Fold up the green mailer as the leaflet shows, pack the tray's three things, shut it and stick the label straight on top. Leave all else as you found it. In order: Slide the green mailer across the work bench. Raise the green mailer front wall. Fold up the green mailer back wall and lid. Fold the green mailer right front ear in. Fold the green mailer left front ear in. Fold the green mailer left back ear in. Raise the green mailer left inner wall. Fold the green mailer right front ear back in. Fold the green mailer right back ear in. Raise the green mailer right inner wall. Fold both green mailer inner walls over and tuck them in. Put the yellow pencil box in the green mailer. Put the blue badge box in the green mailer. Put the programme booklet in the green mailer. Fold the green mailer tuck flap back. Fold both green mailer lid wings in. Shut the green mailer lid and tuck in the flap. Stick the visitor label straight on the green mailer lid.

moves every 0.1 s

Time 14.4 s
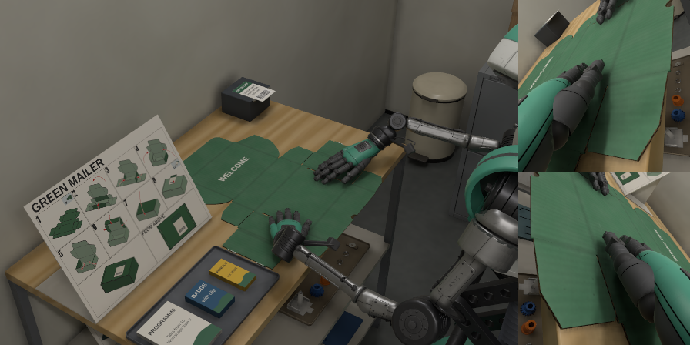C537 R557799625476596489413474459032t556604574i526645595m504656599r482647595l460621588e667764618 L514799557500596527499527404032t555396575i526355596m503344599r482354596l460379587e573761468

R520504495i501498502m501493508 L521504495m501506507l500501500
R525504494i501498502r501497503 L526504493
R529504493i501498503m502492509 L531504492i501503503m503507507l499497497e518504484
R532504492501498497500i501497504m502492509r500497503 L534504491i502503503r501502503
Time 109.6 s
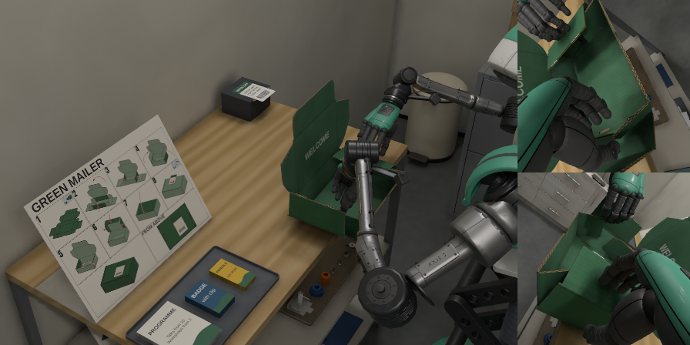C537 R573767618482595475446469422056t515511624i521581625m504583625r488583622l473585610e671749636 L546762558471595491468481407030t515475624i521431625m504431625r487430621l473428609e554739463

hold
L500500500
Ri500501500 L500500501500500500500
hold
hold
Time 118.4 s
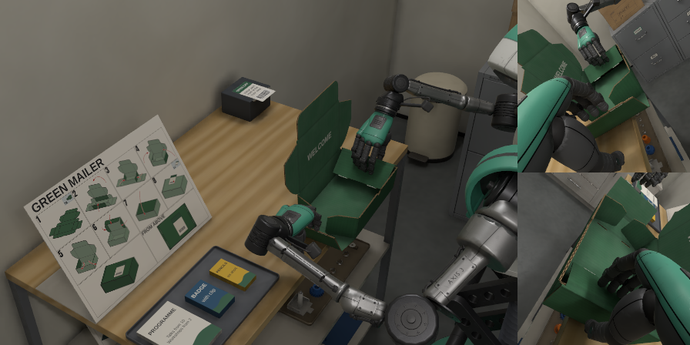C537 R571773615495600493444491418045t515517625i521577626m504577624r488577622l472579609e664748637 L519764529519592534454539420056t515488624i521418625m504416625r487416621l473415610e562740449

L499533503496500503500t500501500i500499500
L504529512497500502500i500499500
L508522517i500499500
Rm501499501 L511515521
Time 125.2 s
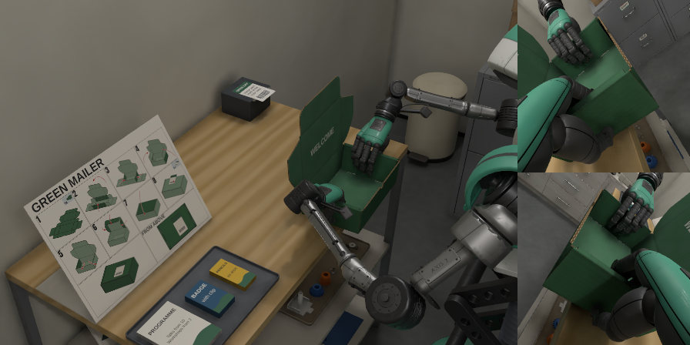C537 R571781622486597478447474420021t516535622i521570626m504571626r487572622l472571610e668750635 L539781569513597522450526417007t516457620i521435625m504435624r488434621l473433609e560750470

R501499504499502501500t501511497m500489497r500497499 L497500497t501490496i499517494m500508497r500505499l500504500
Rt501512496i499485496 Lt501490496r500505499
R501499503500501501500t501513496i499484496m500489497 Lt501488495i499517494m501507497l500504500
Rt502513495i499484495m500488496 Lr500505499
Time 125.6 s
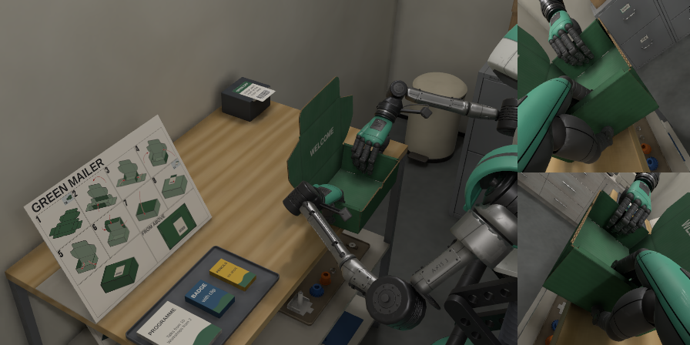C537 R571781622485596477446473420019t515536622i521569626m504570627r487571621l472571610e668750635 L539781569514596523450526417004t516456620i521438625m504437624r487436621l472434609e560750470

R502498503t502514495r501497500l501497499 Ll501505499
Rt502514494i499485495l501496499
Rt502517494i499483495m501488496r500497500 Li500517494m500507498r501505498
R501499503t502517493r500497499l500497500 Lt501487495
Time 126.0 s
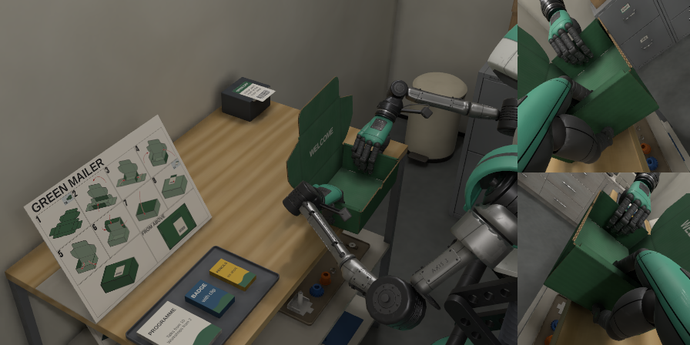C537 R571781622485596477446473420014t516538621i520566625m504567626r488569621l473570609e668750635 L539781569514596523450527417004t516457621i521439625m504438624r487437621l473435609e560750470

Rt502518493i500483495m501488496r500496499
Rt502518492i500483495m500488496l500497500
Rl500496500 Lt500486495i498518493m500507497
Rt502518492r500498500
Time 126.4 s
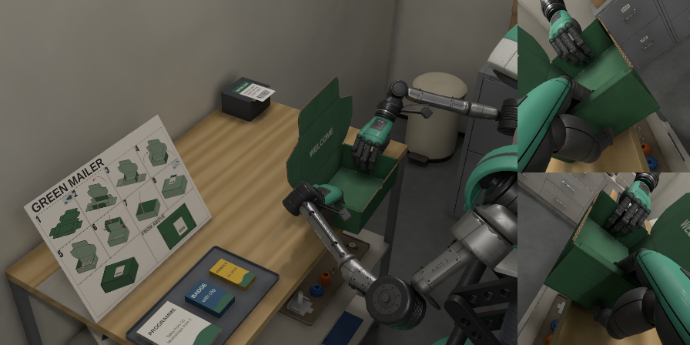C537 R571781622485596478446473420010t516539621i521563625m504564625r488567621l472568609e668750635 L538781569514596523450527417004t516457621i522439625m504438624r488438621l473436609e560750470

hold
Rm501491497l501496499
hold
R501498503499501500500t502520492i499484495m501490497r500498500
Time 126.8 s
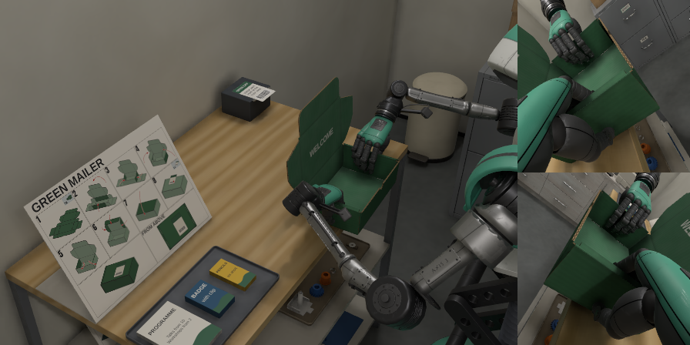C537 R571781622485596478446473420009t516539621i521562625m504563626r488566621l472568609e668750635 L538781569514596523450527417004t516457622i522439625m504438624r488438621l473436609e560750470

R501497503498501501500
R501497503497501502500
R502497503497501502500t502521491i499485495m500490497r500497499l500497500
R501496503497501502500
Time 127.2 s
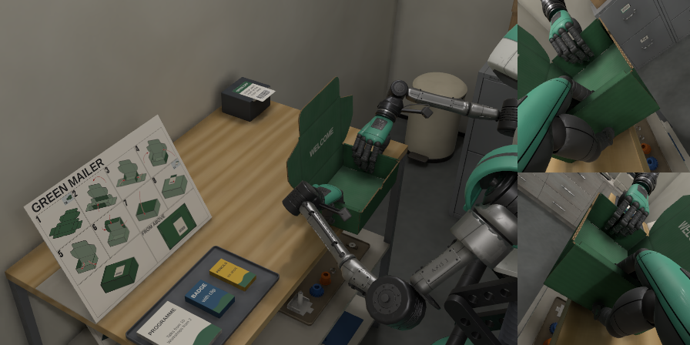C537 R571781622484595475447470421007t516539622i520560625m504561626r488564621l473567609e669750635 L538781569514596523450527417004t516457622i522439625m504438624r488438621l473436609e560750470

R501496503497501503500
R501496503497501503500t503522490i500485495
R501497503497502502500
hold
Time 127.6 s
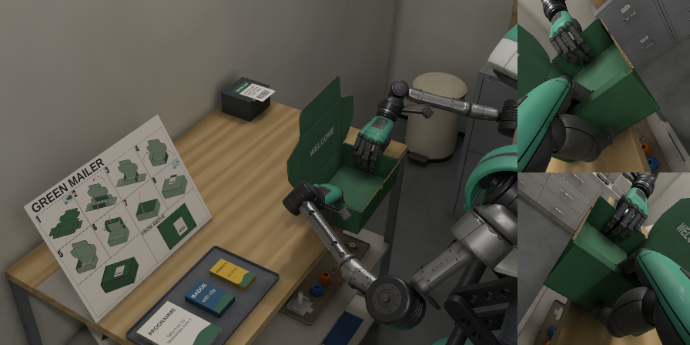C537 R571780622482595473448468421006t516539622i521560625m504560626r488563621l473567609e669751635 L539781569514596523450527417004t516457622i522439625m504438624r488437621l473435609e560750470

hold
R500496503
Lt500487495m500508497
hold
Rt502523489r500499500l499497500
hold
R500497503501501500500 L499500498498498501500
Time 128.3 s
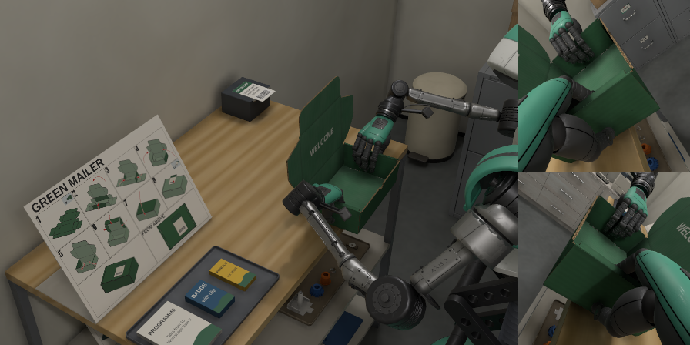C537 R571780622483595473448468421006t516539622i521559625m504560626r487563621l472567609e669751635 L539781569514596523450527417004t516457622i522439625m504438625r488438621l473435609e560750470

R500497502506501496500 L499500499493498505500
R499498500510502493500 L499500500488499508500
R499500499512502492500 L499499500486499509500
R499501499513501491500t502522490i499484494m501490496r500498500l500497500 L499500501487499509500t500485494i498519492m501508496l501503500
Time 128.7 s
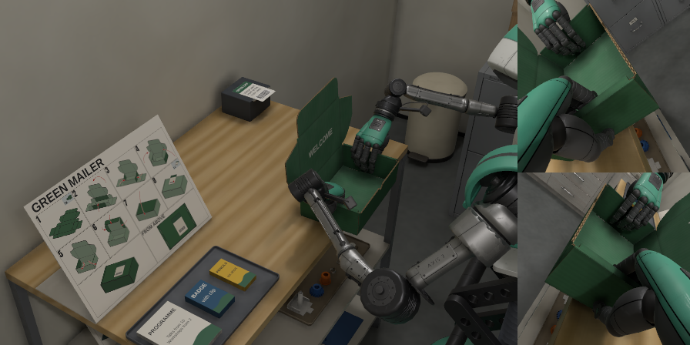C537 R571781622491599487445484418004t516541622i521559625m504560626r487563621l472565609e666748637 L539781569505600508449509414004t515459622i522440625m504439624r488438620l473438609e557747473

R499501500513501491500 L499501500488499508500
R499502500512500492500 L499502500489499507500
R499503500511500493500t502522489m501489496r500497499l501499500 L499503500490500506500
R500503500510500493500 L499504499491500506500t501483493m500507497l499500500
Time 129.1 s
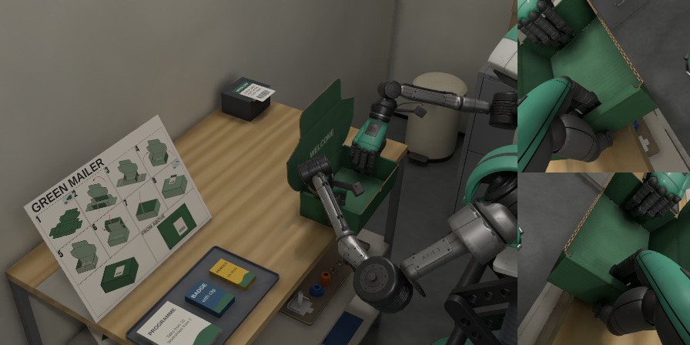C537 R571782622503600504444505417004t516541622i520559625m504560626r487562621l472563609e662746638 L539782570495600492450490414004t515460623i520441625m504440624r488439620l474440609e554745478

R500503501509501494500 L499505498492499505500
R500504501508501494500 L498506498494499504500
R500505501507500495500 L498506497495500502500
R500505502505500496500t502524487m500490496r500499500 L497506497
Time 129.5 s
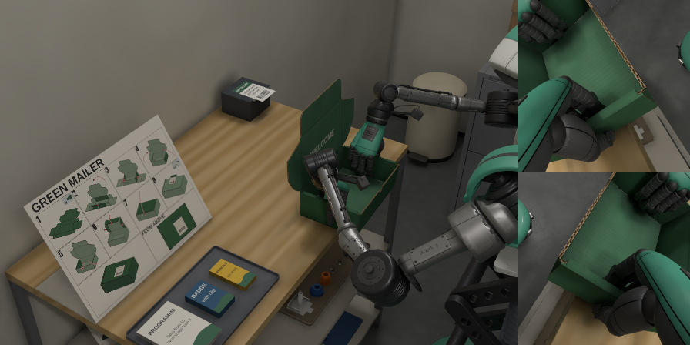C537 R570783621509599514445516418004t516540623i520559625m505560626r487561620l473563609e658745638 L539782570490598485451482415005t515460623i520441624m504440623r488440620l473440609e553744481

L497507497
Lt502481492m501506499r500501500
hold
hold
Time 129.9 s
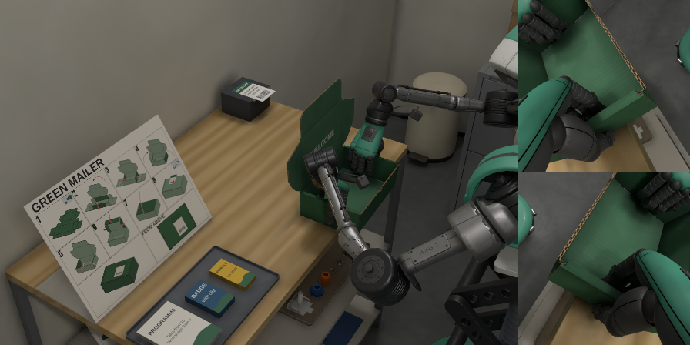C537 R570783621511598516445519419005t516539622i520558625m504559625r487560620l473563609e657745638 L539782570490598484450480415005t515460623i520441624m504440624r488440620l473440609e553744481

hold
R502503504497501502500 L497505496503500497500
R502501505492501505500t502526487i500486495m500492497 L496503495508500494500
R502501505491500506500 L497503495509500493500
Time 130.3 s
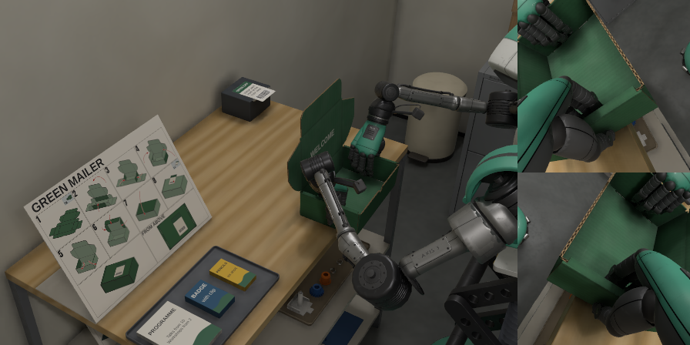C537 R570783622506599508444510418004t516540622i521558625m504559625r487561621l473563609e659746638 L539782570495599491449490414004t515460623i520441625m504440624r488440620l473440609e554745479

R502501504493500504500 L497503496507500495500
R501502503499500501500 L498505497501499499500
R500504502504500497500 L498506498496499502500
R500506501507500495500 L499508498493500504500
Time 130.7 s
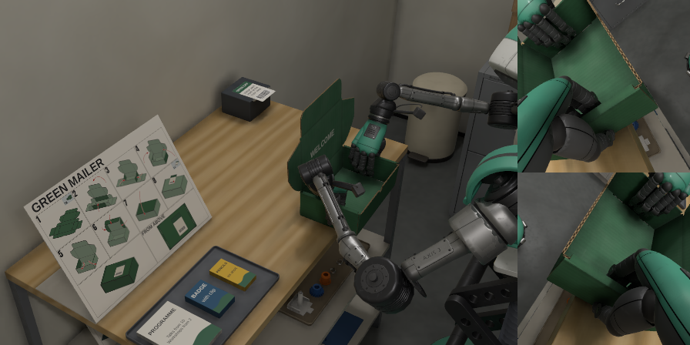C537 R570783622505600508444509417004t516540622i521559625m504560625r487561621l473563609e661746638 L539782570495600493450491414004t515459623i520441625m504440624r488439620l473440609e554745477

R500508501508501494500 L498510499492500504500
R500509502507501494500 L498511498492500504500
R500510502506500495500 L498512498492499503500
Lt504476488i500515495r500500501
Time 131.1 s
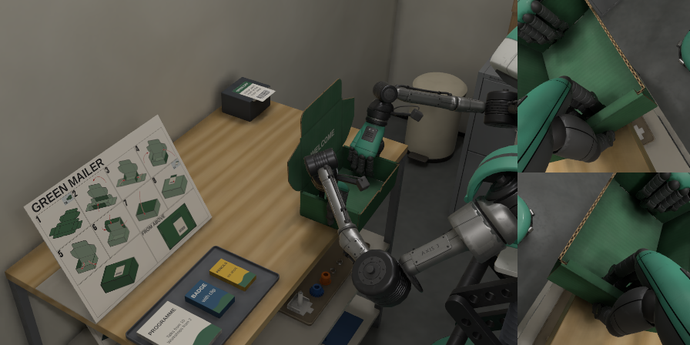C537 R570783621510598516445519419004t515539622i521558625m504559625r487561621l473563609e657745638 L539783570489598484451481415004t515460623i520442624m504441624r488440620l473440609e553744481

R501510503t503523489i499484493m501489496r501498500 L497512497497500500500
hold
hold
Lr500502500
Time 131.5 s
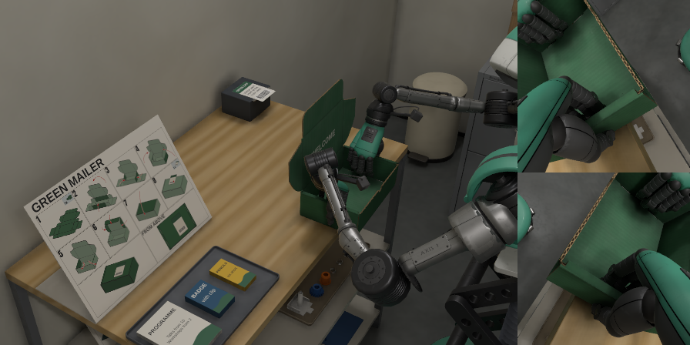C537 R570783621510598517445519419004t516538623i522557624m504558624r488559621l473563609e657745638 L539783570489598484450481415004t515460623i521441625m504440624r488439621l473440609e553744481

hold
hold
R502501504498500500500 L498504497501500498500
R501494504495500502500 L497496498504499496500r500503499
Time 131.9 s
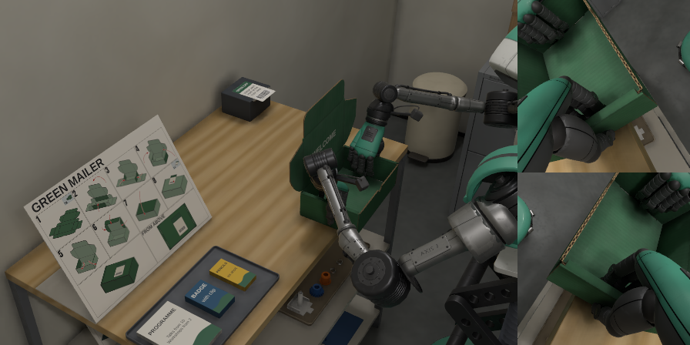C537 R570783621510598515445518418004t516539623i522557624m504558625r488560621l473563609e658745638 L539782570490598485450482415005t515460623i521441625m504440624r488439621l473440609e553744481

R496490505494500503500 L492493501505499496500
R490489505496500503500i498484494r500498499 L487490503504500497500
R483492506 L482493504
R478496507 L477497505
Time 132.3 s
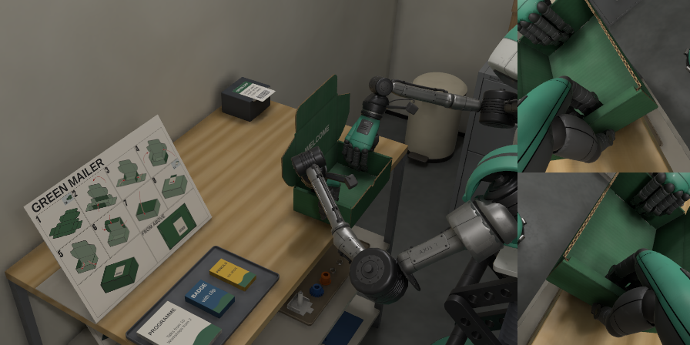C537 R565779623506599509445511417004t516539623i521557625m504558625r488559621l473563609e655745638 L533779572495599491450489414005t515459622i521440625m504439625r488439621l473440609e552744481

R475499508 L474499506
R475499508 L473499506
R475499508500501500500 L474498506
R477498507 L476498506
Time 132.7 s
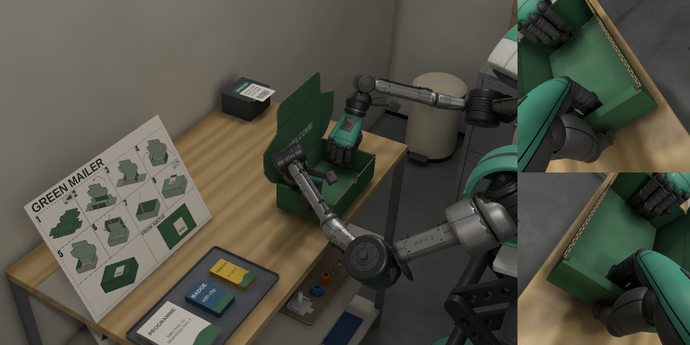C537 R554779626507599508444511418004t516539623i521557625m504558625r488559621l473563609e644742635 L523779575495599491450489414005t515459622i521440625m504439625r488439621l473440609e550741488

R486499505 L485499503
R495499502 L494500501
hold
hold
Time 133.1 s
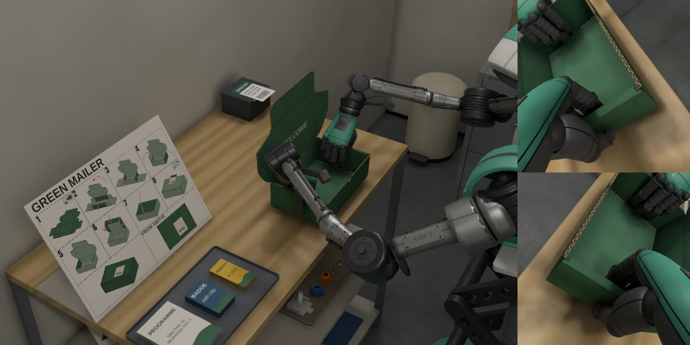C537 R552779627507599509444511418004t516539623i521557625m504558625r488559621l473563609e641741634 L520779575495599491450489414005t515459622i521441625m504439625r488439621l473440609e550739491

Lm500508497
B504504500
B511511499
B520519499
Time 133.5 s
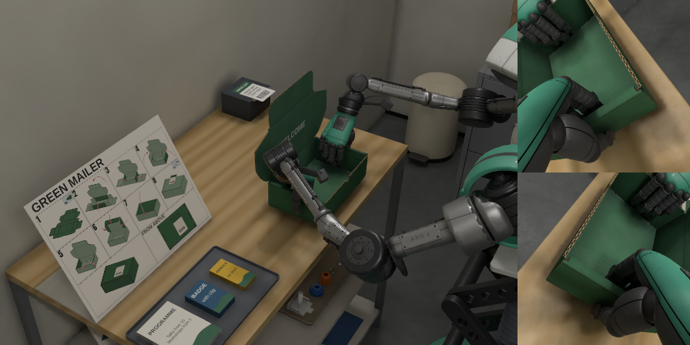C537 R549779626506599509444510418004t516539623i521557625m504558625r488559621l473563609e638741633 L517779575494599491450489414005t515459623i521441625m504440625r488439621l473440609e547739490

B526525499
B531529499
B533531498
B533530498
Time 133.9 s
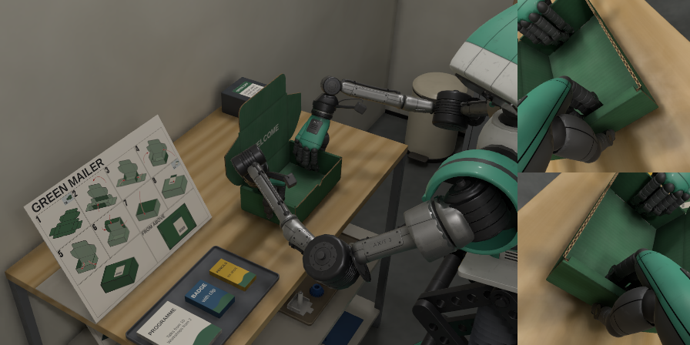C537 R530779623507599509444511418004t516539623i521557625m504558625r488559621l473563609e622741630 L498779572495599491449489415005t515459623i521441625m504440625r488439621l473440609e530739487

L500499499 B529527498
B525523499
B518518499
Rt502523489m500489495r500499500 B511510499
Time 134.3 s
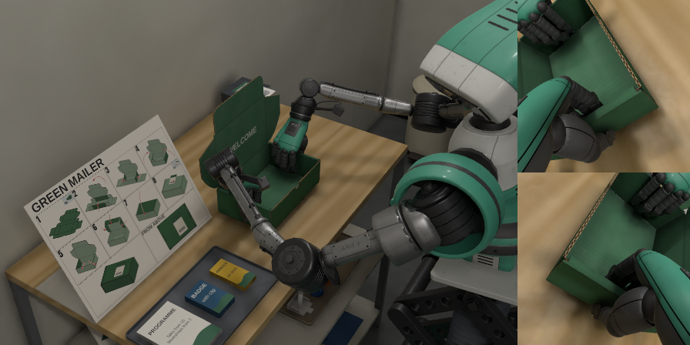C537 R517780621507599509444511418004t516539623i521557625m504558625r488559621l473563609e608741628 L485780570495599491449490415005t515459622i521441625m504440625r488439621l473440609e515739485

hold
hold
hold
hold
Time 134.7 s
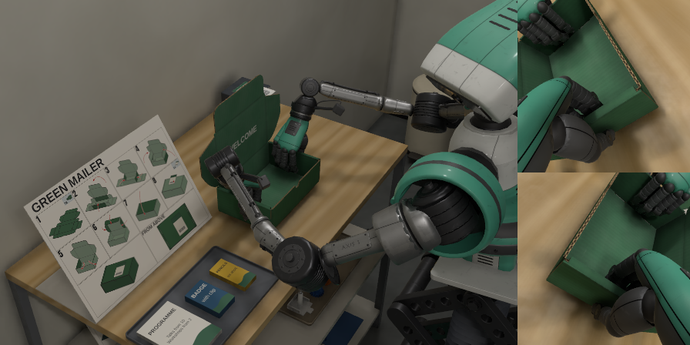C537 R518779621506599509443511418004t516539623i521557625m504558625r488560621l473563609e607741627 L486779570494599491449489415005t515459622i521441625m504440625r488439621l473440609e514739485

Lt503477489i499516493m500508496
hold
hold
hold
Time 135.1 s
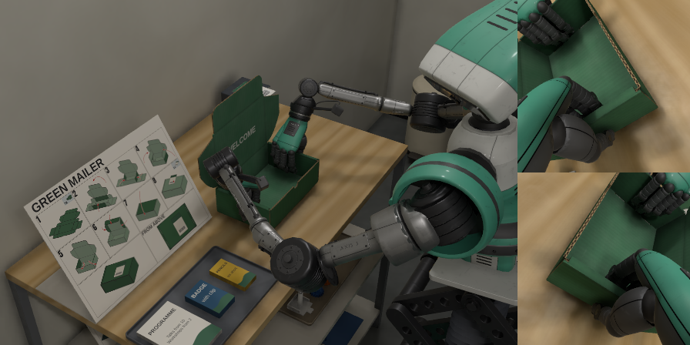C537 R518779621506599509443511418004t516539623i521557625m504558625r488560621l473563609e607741627 L485779570495599491449489415004t515460622i520441625m504440624r487439621l473440609e514739485

R499502501 L499502500
R497506501 L497506500
R497508502 L496508500
R497506502500500501500 L496507500
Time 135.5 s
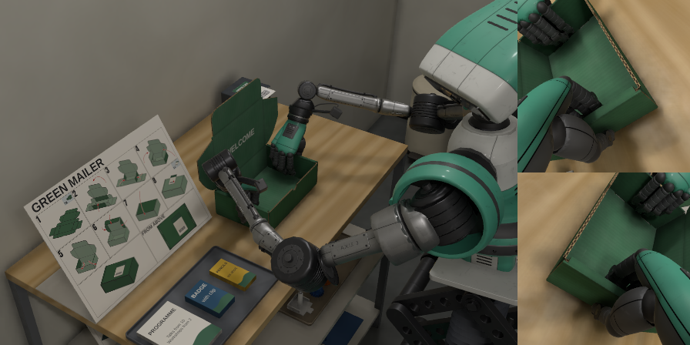C537 R516782621506599509443511418004t516539623i521557625m504558625r488560621l473563609e606741627 L484782570495599491449489415004t515459622i520441625m504440624r487439621l473440609e515740486

R499503502 L497504499
R500501501
hold
L499500499
L500500500
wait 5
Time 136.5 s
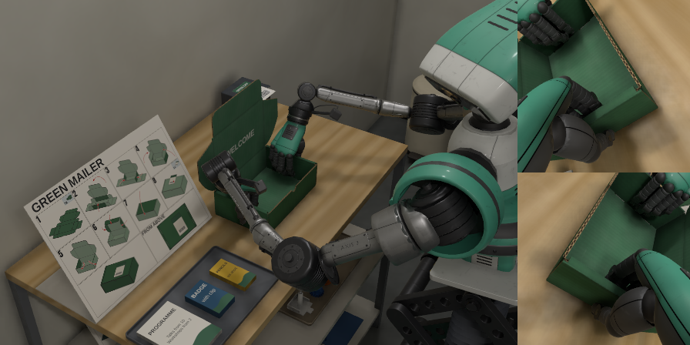C537 R516783621506599508443510418004t515538623i520557625m504558625r488559621l473563609e606742626 L484783571495599491449490415004t515460623i520441625m504440624r487439621l473440609e515740486

hold
Rt501523490i499484493
Rt501521491 Lt503478490i500515495
Rt500511496i500492497m501495498 Lt501489496i500507498m500504499r500502500
Rt501500500i501500500m500501500r500501500 L500500500t500501500i500500499m500500501r500499500
Rt500499500i500501500l500501500 Li500499500m500499500l500499500
Rt500499500i500502500m500502500r500502500l500502500 Lt500501500i500498500m500498500r500498500l500498500
Rt500498500i500502500m500502500r500503500l500503500 Lt500502500i500498500m500498499r500498500l500497500
